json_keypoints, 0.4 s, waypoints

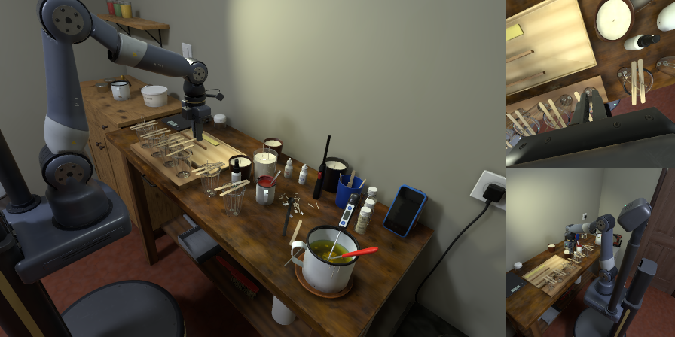R 452 -57 168, 0 0 -100, -5 -100 0, 9. Base. Camera -57 -816 618, 61 58 -54, 71 -70 4
{"arm": {"points": [451.6, -57.7, 287.7, 452.4, -42.8, 167.7, 450.9, -71.7, 167.6]}, "base": [0.0, 0.0, 0.000]}

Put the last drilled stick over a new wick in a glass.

{"arm": {"points": [447.7, -58.6, 285.7, 448.1, -45.6, 165.7, 446.8, -71.7, 165.7]}, "base": [0.2, 0.3, 0.000]}
